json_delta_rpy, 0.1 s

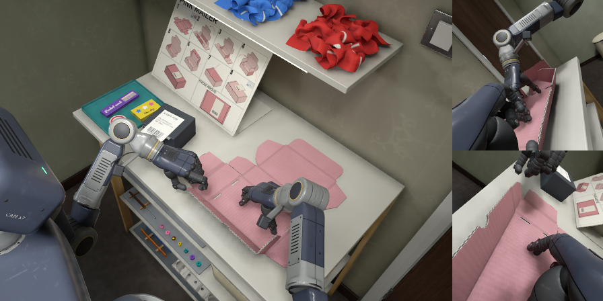R 527 -76 17, 0 -1 -100, 9 100 -1, 96, tips 15 -12 123, 23 106 124, 6 107 125, -10 40 66, -22 39 60. L 433 73 70, 20 -44 -87, -34 81 -49, 28, tips 16 -17 107, 16 -77 107, 6 -43 74, -10 -40 65, -22 -39 59. Base. Camera 47 -382 925, 48 44 -76, 71 -70 4

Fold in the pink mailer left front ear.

{"right": {"position": {"x": -0.3, "y": -0.7, "z": -2.8}}, "left": {"position": {"x": 2.7, "y": -2.2, "z": -10.8}, "grip": 0.30}}
